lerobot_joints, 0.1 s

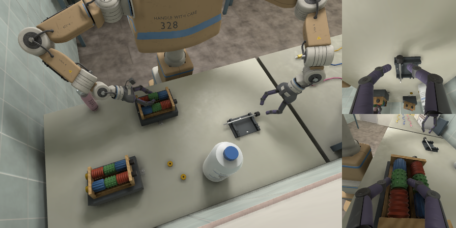R joints 75 79 -111 121 -21 24 123, 271 -214 83, 7 84 -53, 99 0 13, 34, tips 0 -25 146, 0 25 146. L joints 99 33 -125 63 -48 40 -50, 492 281 76, 0 -42 -91, 100 0 0, 34, tips 0 26 146, 0 -25 147. Torso joints 538. Base. Camera 766 -277 882, -42 14 -90, 32 95 0
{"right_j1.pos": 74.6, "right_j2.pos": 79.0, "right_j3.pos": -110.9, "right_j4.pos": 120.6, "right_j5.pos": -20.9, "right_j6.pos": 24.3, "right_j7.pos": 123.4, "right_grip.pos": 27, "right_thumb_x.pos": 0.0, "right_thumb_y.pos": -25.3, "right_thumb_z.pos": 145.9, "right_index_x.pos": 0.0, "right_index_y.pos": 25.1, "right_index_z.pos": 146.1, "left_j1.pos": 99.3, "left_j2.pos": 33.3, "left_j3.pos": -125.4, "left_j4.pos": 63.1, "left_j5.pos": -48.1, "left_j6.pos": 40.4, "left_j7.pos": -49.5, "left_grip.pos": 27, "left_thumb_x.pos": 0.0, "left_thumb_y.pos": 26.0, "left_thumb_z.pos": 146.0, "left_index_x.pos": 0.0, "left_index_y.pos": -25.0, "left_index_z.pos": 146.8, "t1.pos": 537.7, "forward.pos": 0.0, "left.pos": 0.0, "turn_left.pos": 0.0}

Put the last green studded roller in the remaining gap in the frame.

{"right_j1.pos": 73.8, "right_j2.pos": 78.3, "right_j3.pos": -111.2, "right_j4.pos": 119.6, "right_j5.pos": -20.2, "right_j6.pos": 24.2, "right_j7.pos": 123.1, "right_grip.pos": 15, "right_thumb_x.pos": 0.0, "right_thumb_y.pos": -15.1, "right_thumb_z.pos": 143.2, "right_index_x.pos": 0.0, "right_index_y.pos": 8.9, "right_index_z.pos": 141.1, "left_j1.pos": 99.2, "left_j2.pos": 33.0, "left_j3.pos": -125.6, "left_j4.pos": 62.6, "left_j5.pos": -48.1, "left_j6.pos": 40.7, "left_j7.pos": -49.6, "left_grip.pos": 27, "left_thumb_x.pos": 0.0, "left_thumb_y.pos": 26.0, "left_thumb_z.pos": 145.9, "left_index_x.pos": 0.0, "left_index_y.pos": -25.6, "left_index_z.pos": 146.7, "t1.pos": 537.5, "forward.pos": 0.0, "left.pos": 0.0, "turn_left.pos": 0.0}
